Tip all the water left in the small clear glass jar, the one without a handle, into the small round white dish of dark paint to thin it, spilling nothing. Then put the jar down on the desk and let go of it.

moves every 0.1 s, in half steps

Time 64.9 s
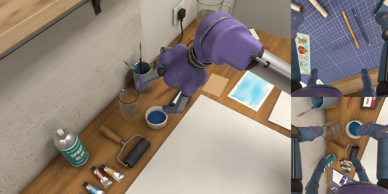C552 R502636362456586527514537408106t500437679i564500679m500563679r437500679 L423655200500600500538500593196t500610679i610500679m500390679r390500679

hold
hold
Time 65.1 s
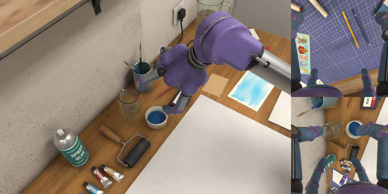C552 R502636362456586527514537408106t500437679i564500679m500563679r437500679 L423655200500600500538500593196t500610679i610500679m500390679r390500679

hold
hold
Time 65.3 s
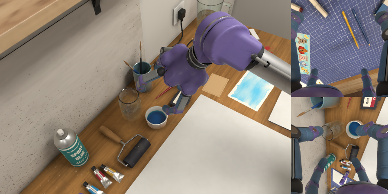C552 R502637362456586527514537408106t500437679i564500679m500563679r437500679 L423655200500600500538500593196t500610679i610500679m500390679r390500679

hold
hold
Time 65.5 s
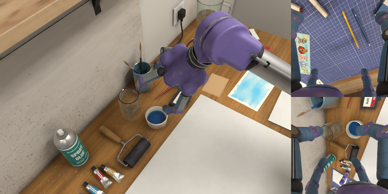C552 R502637362456586527514537408106t500437679i564500679m500563679r437500679 L423655200500600500538500593196t500610679i610500679m500390679r390500679

hold
hold
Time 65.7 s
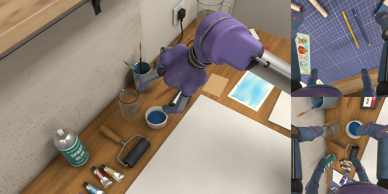C552 R502637362456586527514537408106t500437679i564500679m500563679r437500679 L423655200500600500538500593196t500610679i610500679m500390679r390500679

done
